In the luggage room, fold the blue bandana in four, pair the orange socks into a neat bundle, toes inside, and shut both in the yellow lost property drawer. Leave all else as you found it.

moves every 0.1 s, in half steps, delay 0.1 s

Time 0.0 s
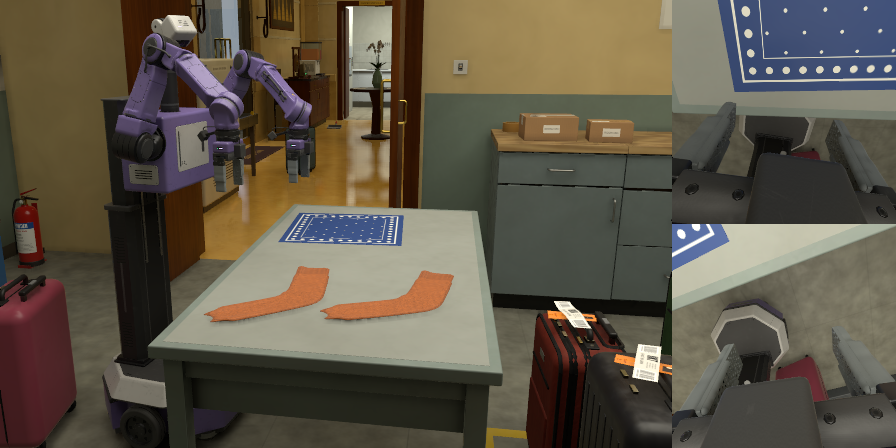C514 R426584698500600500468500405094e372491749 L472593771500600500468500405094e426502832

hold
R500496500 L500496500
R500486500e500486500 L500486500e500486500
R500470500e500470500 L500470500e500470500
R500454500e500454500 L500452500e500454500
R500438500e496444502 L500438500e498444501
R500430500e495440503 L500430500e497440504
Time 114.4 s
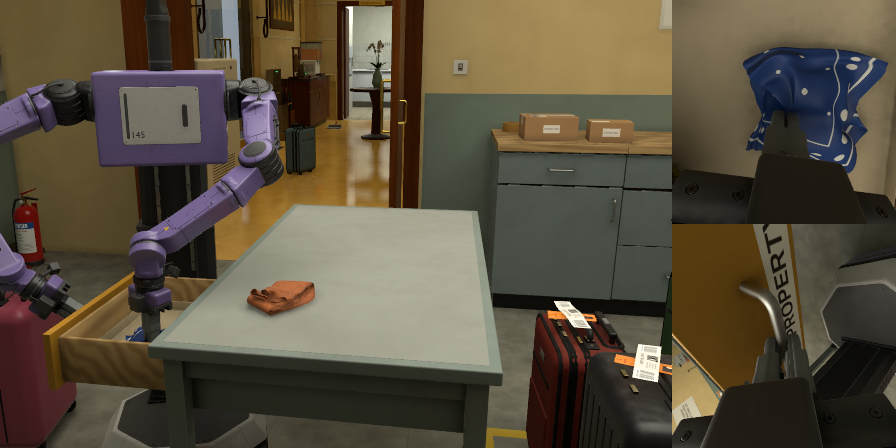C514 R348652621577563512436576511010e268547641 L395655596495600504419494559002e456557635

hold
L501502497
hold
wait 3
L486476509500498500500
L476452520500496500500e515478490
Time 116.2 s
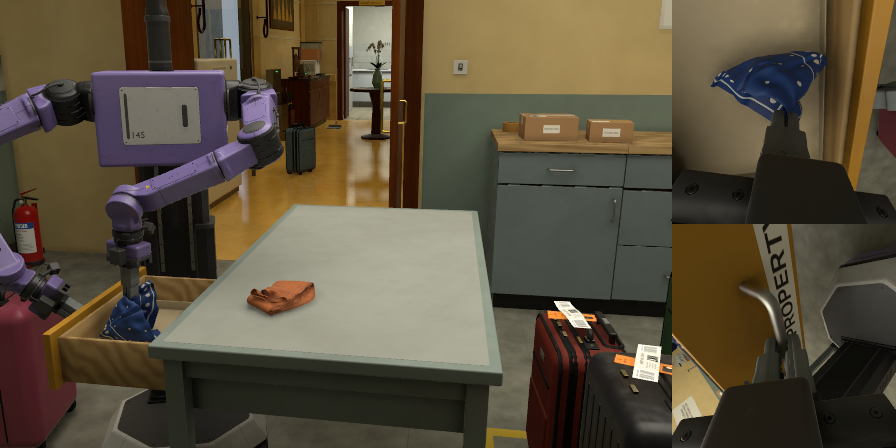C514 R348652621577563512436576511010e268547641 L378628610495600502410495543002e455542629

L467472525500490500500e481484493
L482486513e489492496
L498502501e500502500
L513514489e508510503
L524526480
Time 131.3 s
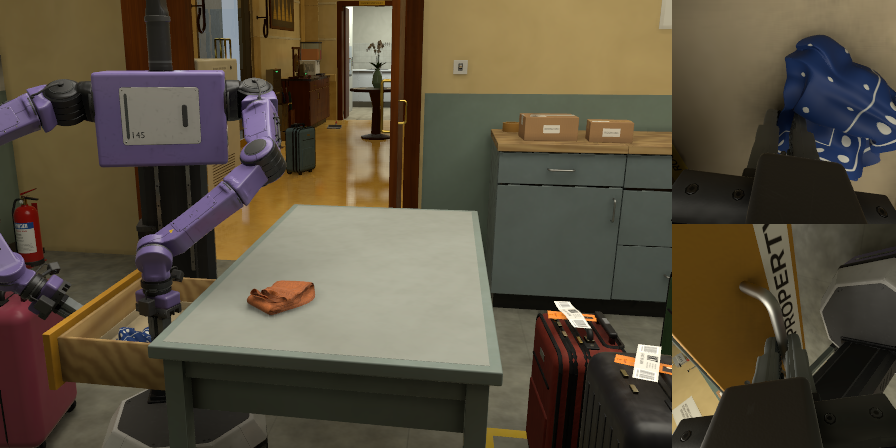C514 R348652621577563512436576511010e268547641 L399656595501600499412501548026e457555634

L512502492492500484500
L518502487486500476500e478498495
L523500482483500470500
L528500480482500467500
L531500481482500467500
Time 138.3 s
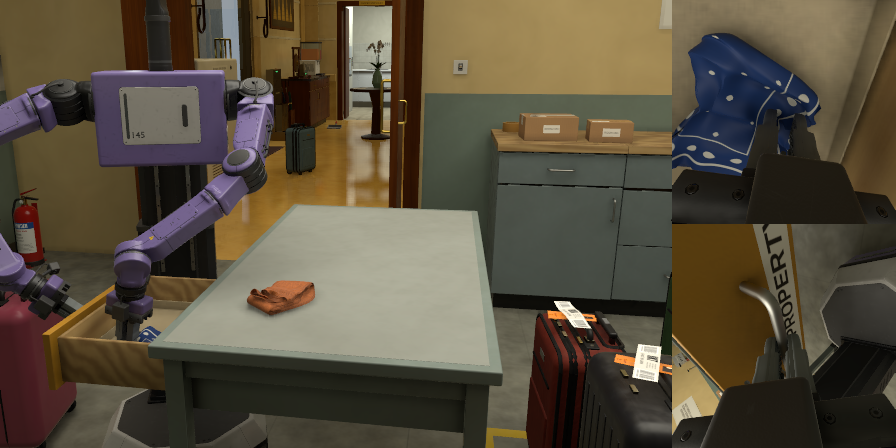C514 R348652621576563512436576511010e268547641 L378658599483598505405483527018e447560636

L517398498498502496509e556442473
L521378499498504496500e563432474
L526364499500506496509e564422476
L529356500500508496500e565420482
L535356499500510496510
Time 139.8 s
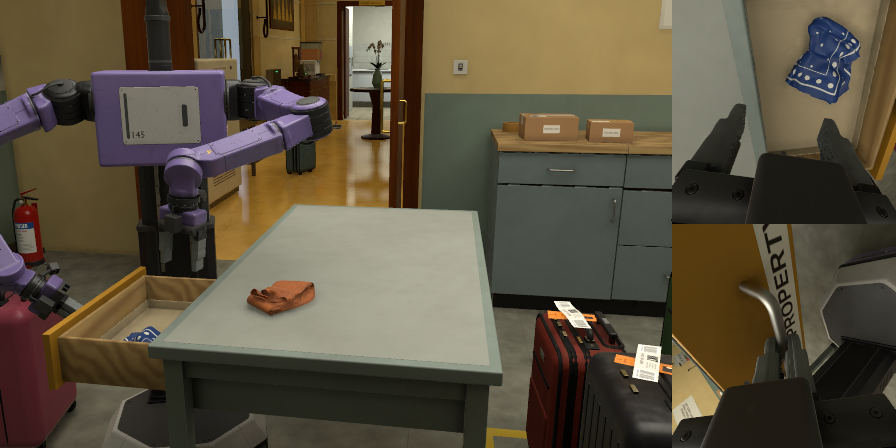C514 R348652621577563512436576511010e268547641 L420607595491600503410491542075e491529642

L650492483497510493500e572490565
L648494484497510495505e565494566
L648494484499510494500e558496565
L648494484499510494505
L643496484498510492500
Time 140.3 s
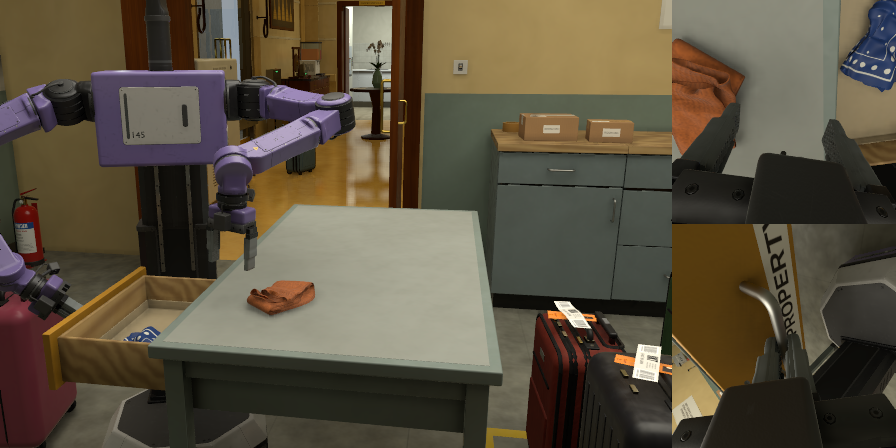C514 R348652621577563512436576511010e268547641 L448606593495600502412495548091e503528655

L635500486497512493503
L615508489497512493500
L590514492497512493500
L556514495e511508519
L528510498e504512509
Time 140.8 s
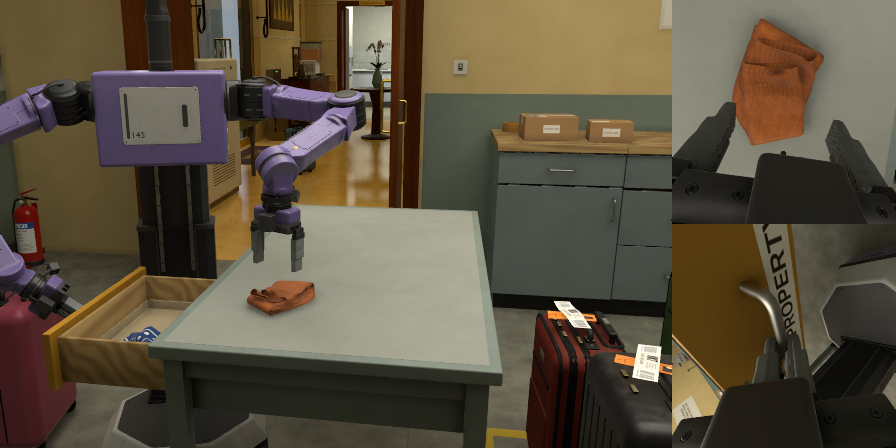C514 R348652621577563512436576511010e268547641 L471607591499600500416499555094e508528662

Le502508504
hold
hold
hold
L495520498
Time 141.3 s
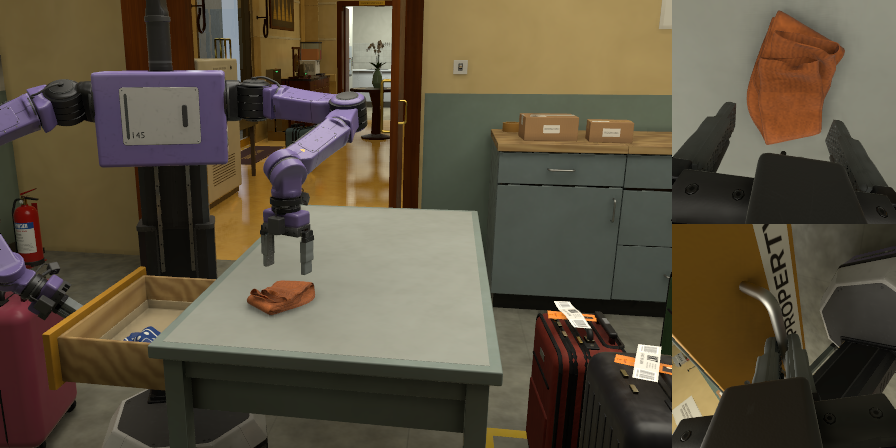C514 R348652621576563512436576511010e268547641 L474608590500600500417500556094e509529663

L493542499500498500500
L493568499
L493582499500496500500
L495580498
L494570501e488530488
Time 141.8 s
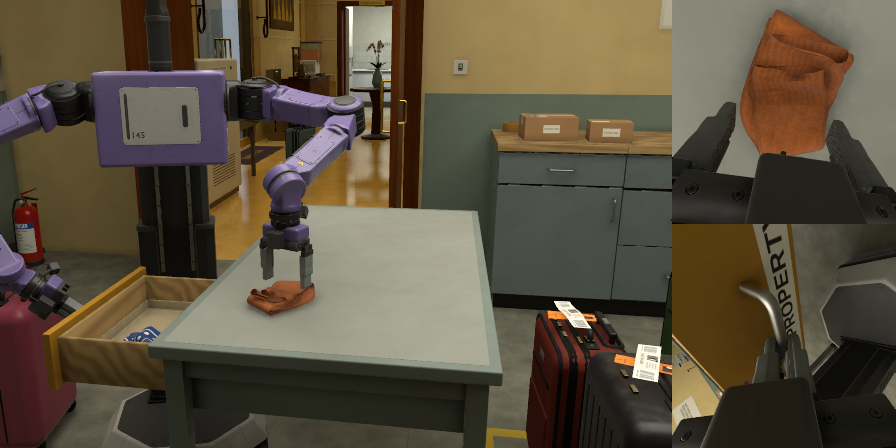C514 R348652621576563512436576511010e267547641 L473619590500600500416500554094e506532660

L496548500e490528494
L496532502500500500484e495520498
L498516501
L499508503500500500490
L501506502500500500490
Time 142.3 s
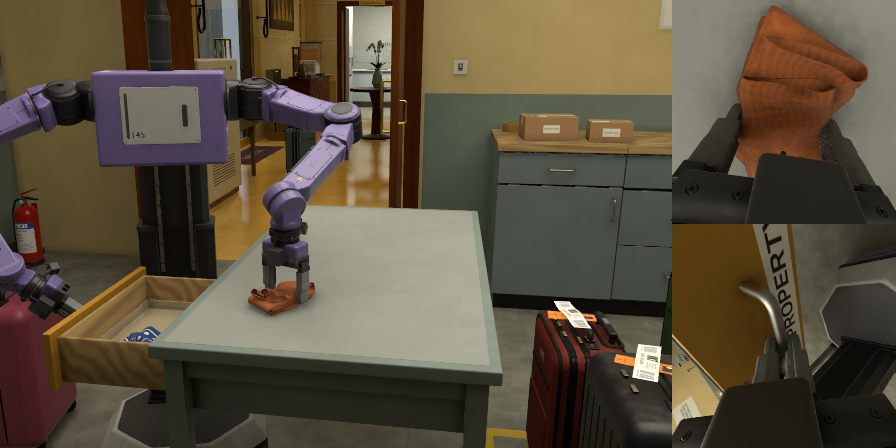C514 R348652621576563512436576511010e268547641 L473625590500600500416500554078e505536659

L502506504500500500490
L502504504499500498490
L502504504499500498490
L502504504501500497490
L502504504502500499490
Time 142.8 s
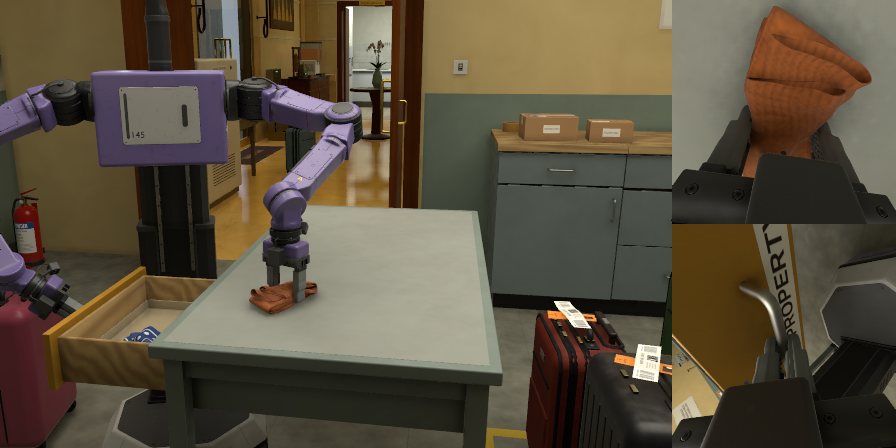C514 R348652621576563512436576511010e268547641 L473625591500600500416500554055e506535660

L502504504502500499490
L502504504500500500490
L502496504500500500490
L500484504500500500490
L495464504500500500490
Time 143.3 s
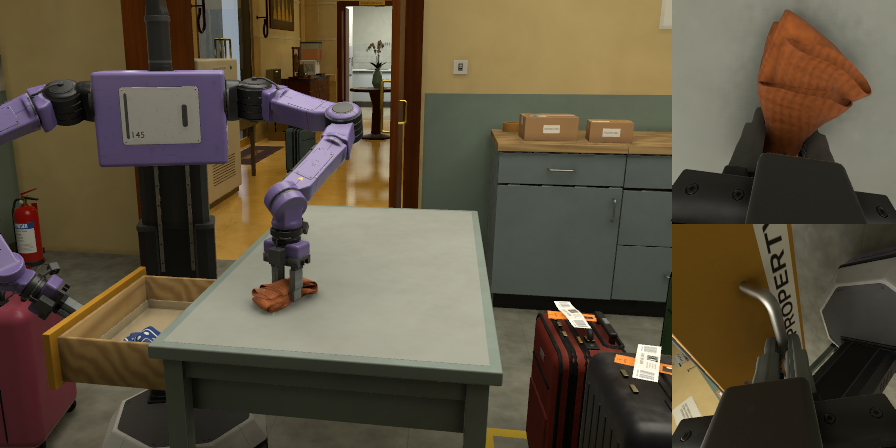C514 R348652621577563512436576511010e268547641 L473625591500600500416500554030e506535660

L491446504
L484436508
L479438512
L481454511
hold
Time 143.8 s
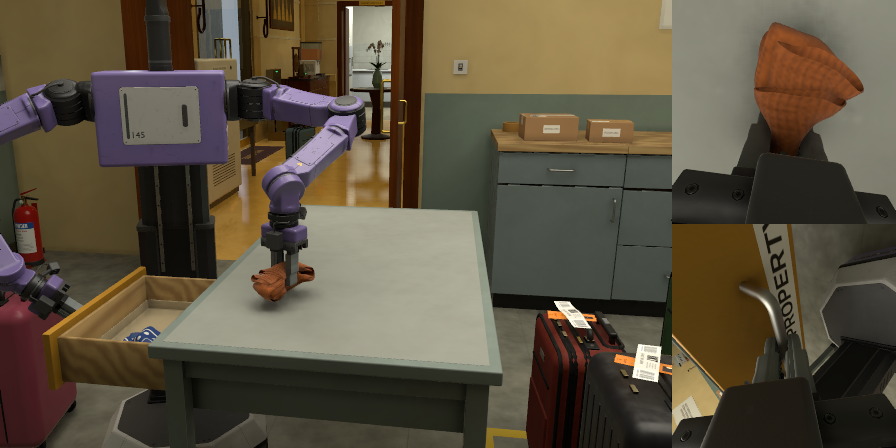C514 R348652621576563512436576511010e268547641 L471615593499600500416500554026e508530662

hold
hold
hold
hold
L497498499
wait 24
L477498513502508499500
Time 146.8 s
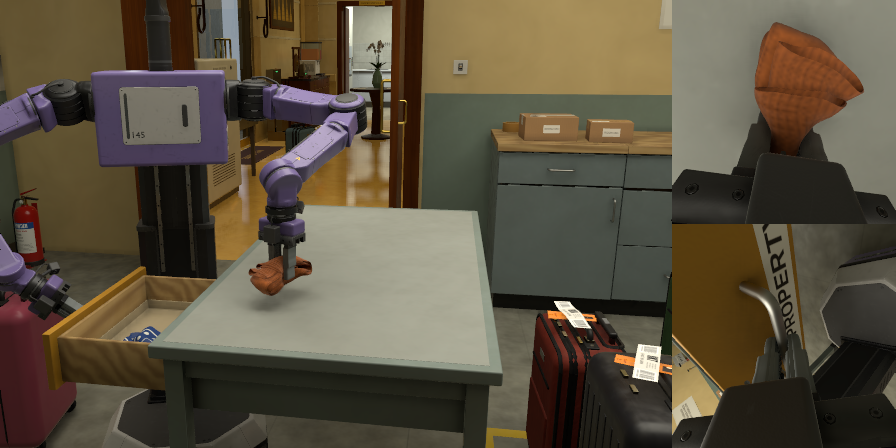C514 R348652621576563512436576511010e268547641 L471614593499600500416500554026e508530663

L456500528503518501500e501504502
L430500547505530502500e500506500
L410500561507538501500e495510494
L394500571508544503500
L384500578508548503500
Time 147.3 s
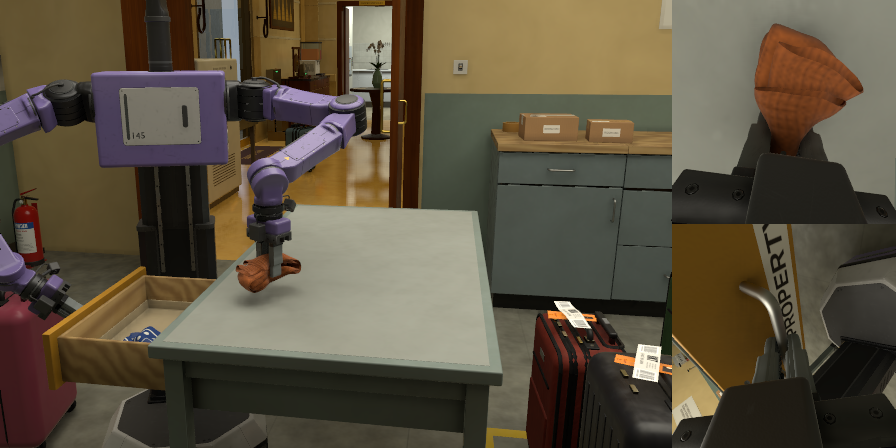C514 R348652621576563512436576511010e268547641 L459614601499600503427497568026e508531662

L380502582509550505500
L378502583511552504500
L378502583511552504500e468514458
L379502585511552504500e462520454
L379502585511552504500
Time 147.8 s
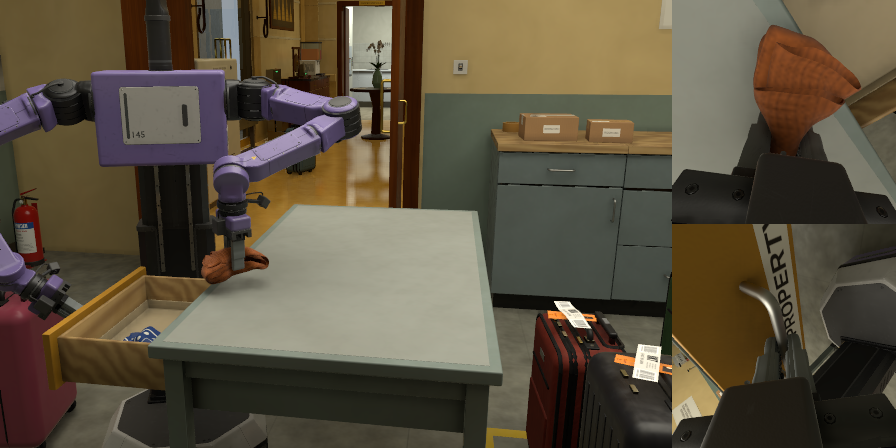C514 R348652621576563512436576511010e268547641 L436614617499600509453491588026e503532655

L379500585509552505500
L379500585509552505500
L379502585509552505500e428522437
L380508582509552505500e416526436
L382518582511550504500e409536440
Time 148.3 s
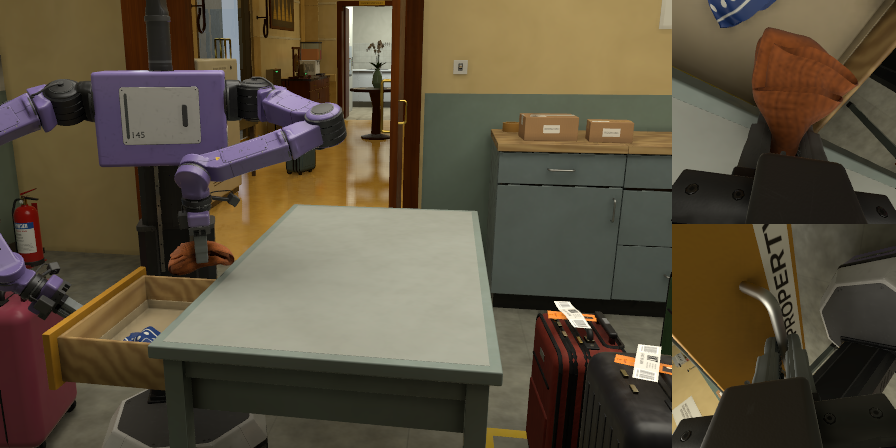C514 R348652621576563512436576511010e268547641 L414615632500599515485485598026e491536644

L392540575509548505500e405550450
L405566566508544503500e409564464
L432596548506534504500e426576485
L455620531504524503500e441582502
L477634516504516503500e457584516
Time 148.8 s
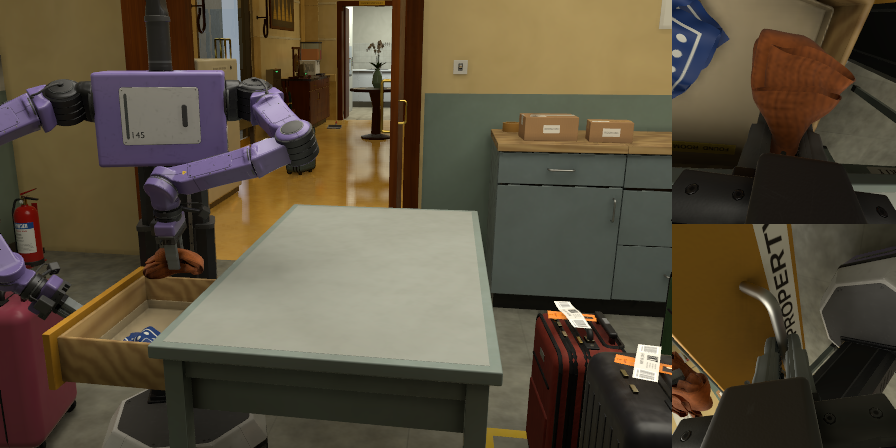C514 R348652621576563512436576511010e268547641 L398627644503598520512480597026e475547637

L490640507501510502500e467582525
L496634502500508500500e471574527
L500622500e475564527
L499600498e478552524
L502578499498500501520
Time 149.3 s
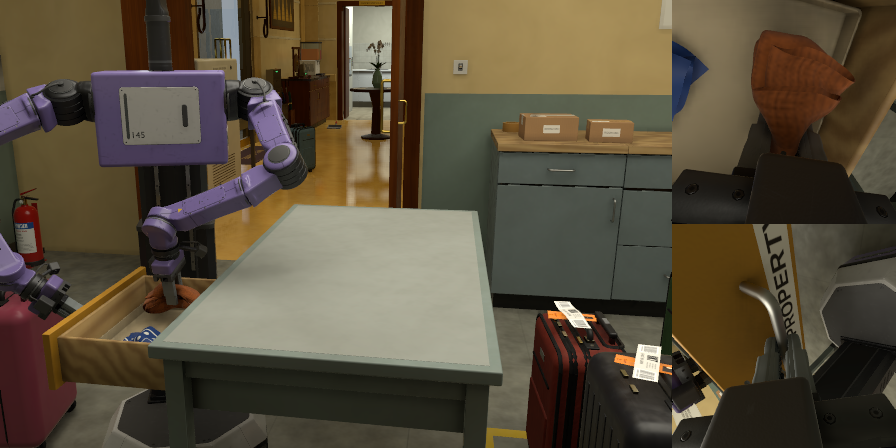C514 R348652621576563512436576511010e268547641 L396651645504598521517479596026e469561641

L501548497
L499524498500500500537
L497508499500500500500
L497500499500500500506
L498496501
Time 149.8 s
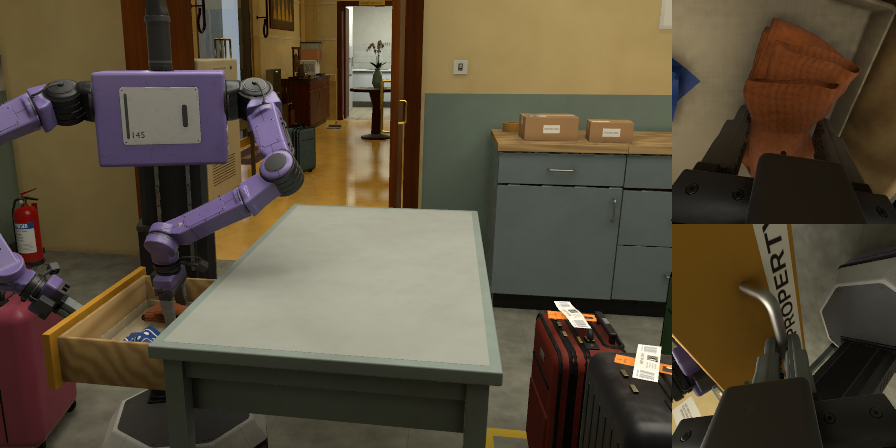C514 R348652621576563512436576511010e268547641 L396657644504598521517479596070e467564642

L499488498
L498474496
L497456490
L495430485e515466484
L494408478e519454480
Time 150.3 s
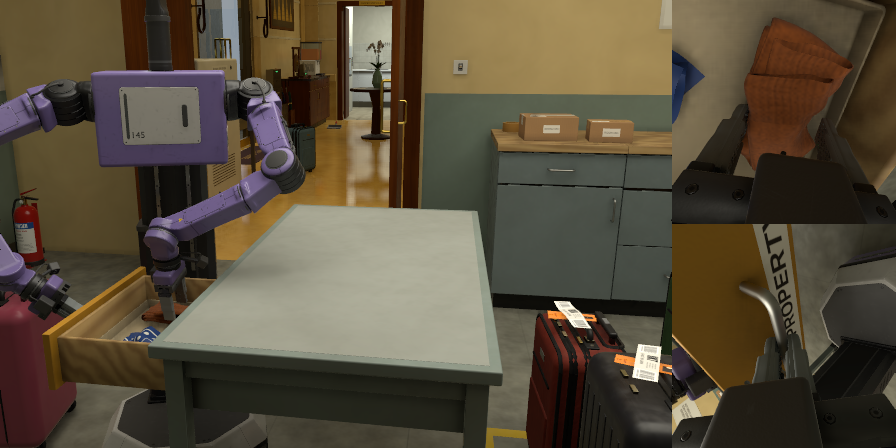C514 R348652621576563512436576511010e268547641 L396652644503598520517479596070e469561641

L499388474e524442477
L507376468500500500508e528430475
L521370465e540422481
L535372463502500499508e550418489
L550380460e557420499
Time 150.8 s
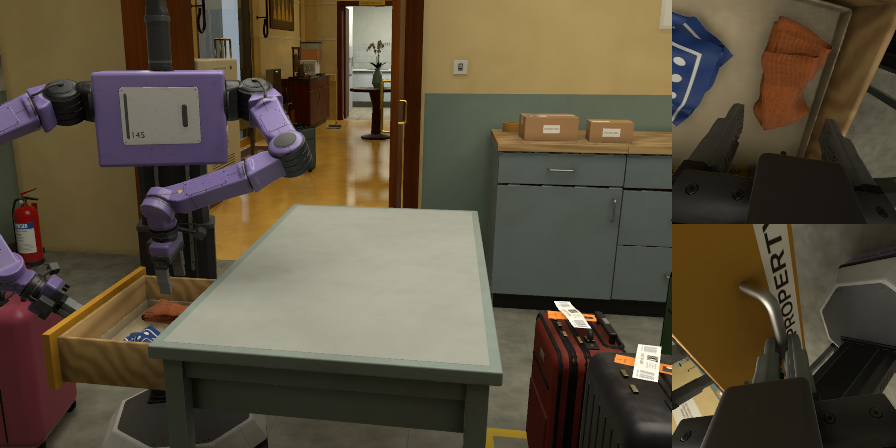C514 R348652621577563512436576511010e268547641 L398630638503598520517480596085e475548637

L557390461502500499505e562424508
L557406466e555436513
L549422472e547448515
L532448480
hold
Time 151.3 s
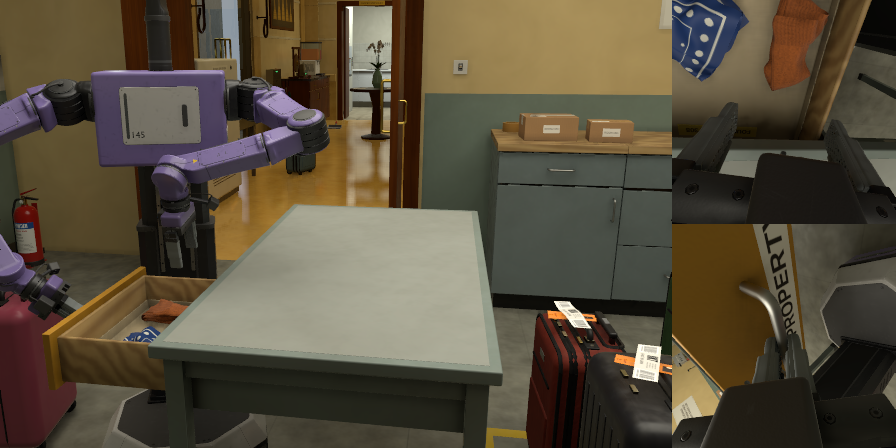C514 R348652621577563512436576511010e268547641 L408612632503598520517480596090e485536639

hold
hold
hold
hold
R508512503 L523488484499500498484
R529512500 L548476470
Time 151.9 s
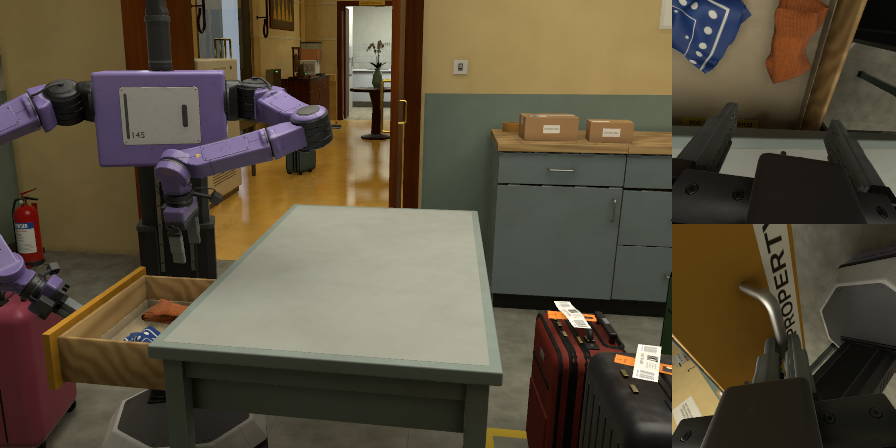C514 R348652621576563512436576511010e268547641 L410610631503598520517479596079e486535640

R556512493 L576464455e553476537
R588512489 L592458447
R619508480 L604456439
R638506478 L610456438
R648504475 L610454438
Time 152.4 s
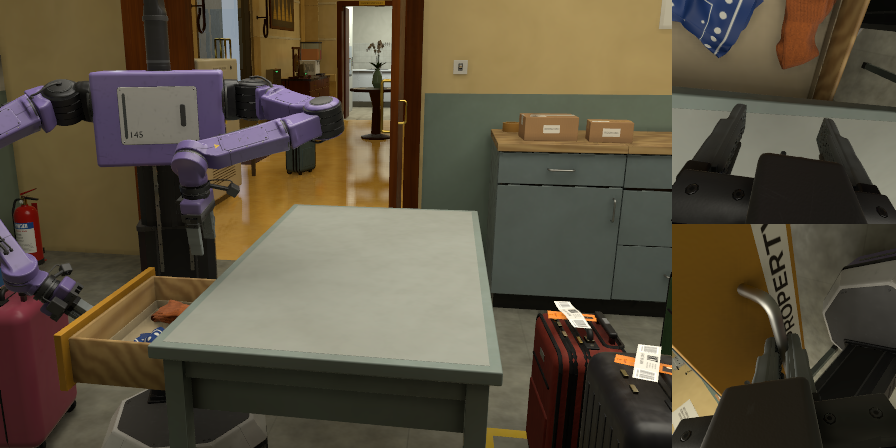C514 R361653619575565513434574511010e275550634 L425603622504598520517480596074e497530647

R650502474 L608454439e545478547
R650502474 L606454440
R650502474 L605456441
R650500474 L594460446
R650500474 L580466455
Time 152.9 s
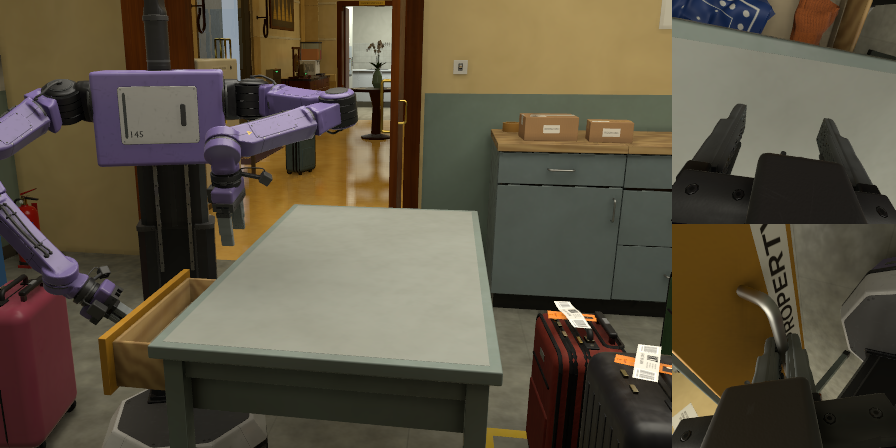C514 R386653615575565513434574511010e293554623 L445594611504598520517480596074e504525656

R644500477 L556478469
R635500477
R619498480
R603498484
R585498488 L504500498
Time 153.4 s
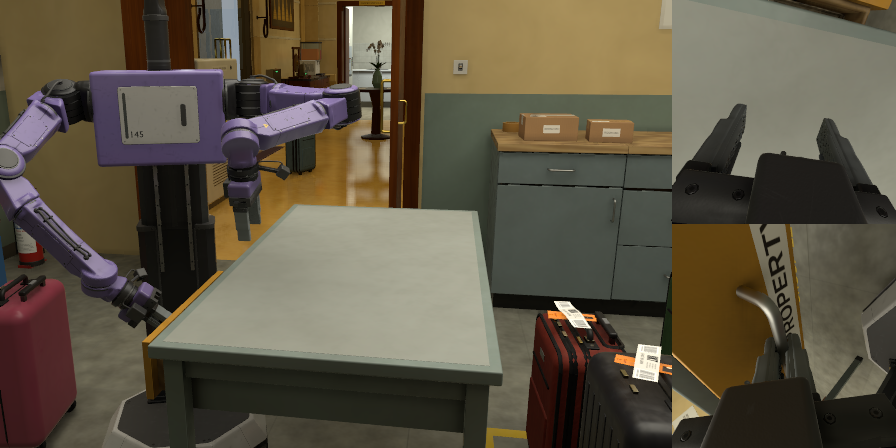C514 R408653611575565514434574511010e312557617 L452591607504598520517479596074e505524657

R567498492
R550498494
R536498496
R526498499
R521498499
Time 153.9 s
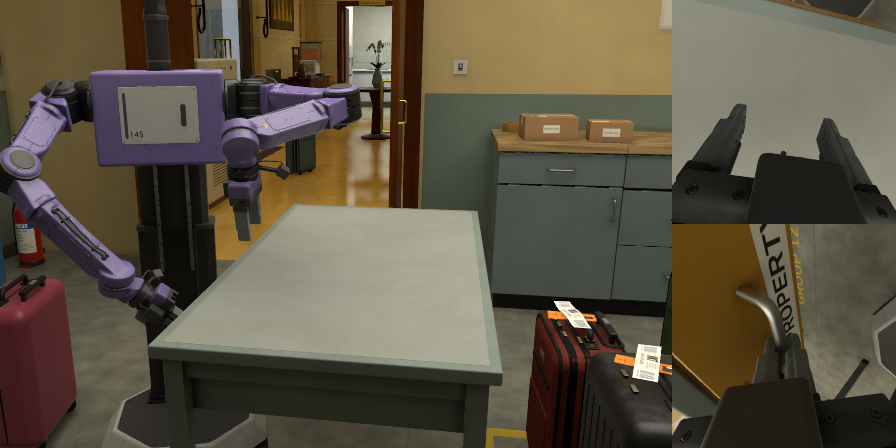C514 R416653609575565513434574511010e318557617 L452591607504598520517479596074e505523657

hold
R520498499
hold
R518498500
R518498500
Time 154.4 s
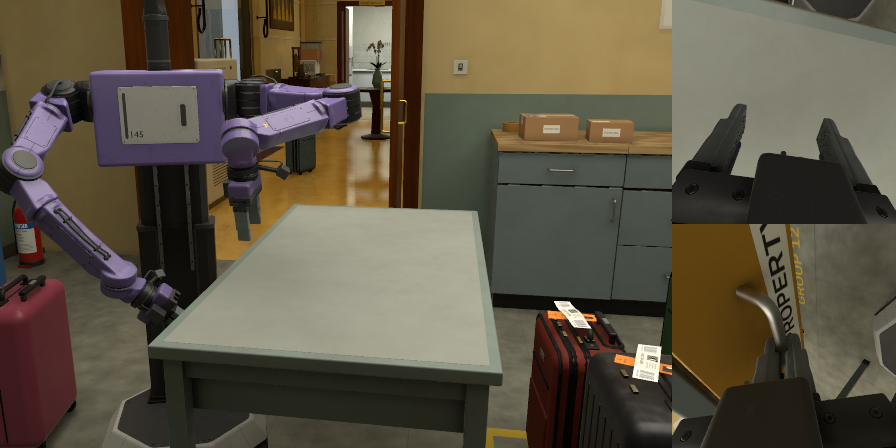C514 R417653609575565513434574511010e319557617 L452591607504598520517479596074e505523657

R518498500
R518498500
R518498500
R518498500
R518498500
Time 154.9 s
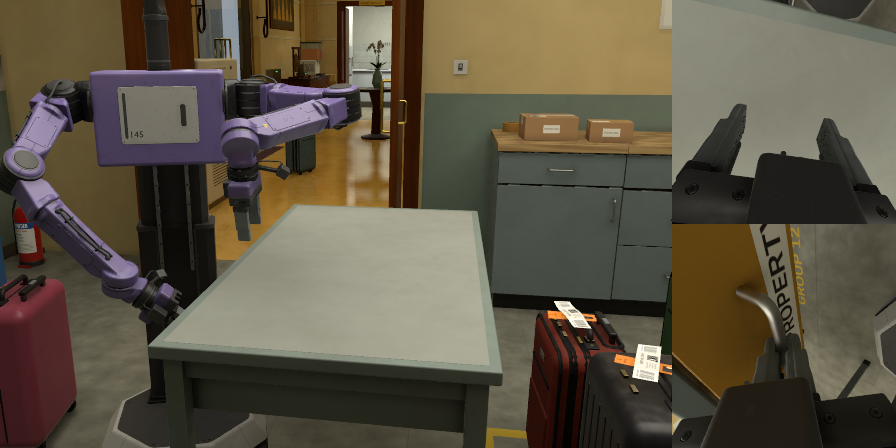C514 R418653609575565513434574511010e320557617 L452591607504598520517479596074e505523657

R518498500
R518498500
R520498499
R520498499
hold
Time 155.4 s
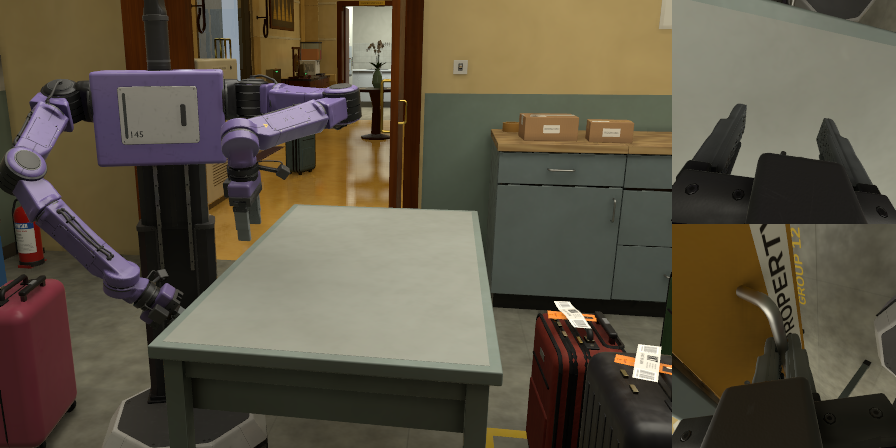C514 R419653609575565513434574511010e321558617 L452591607504598520517479596074e505523657

hold
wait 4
L506502499
L507502501
hold
hold
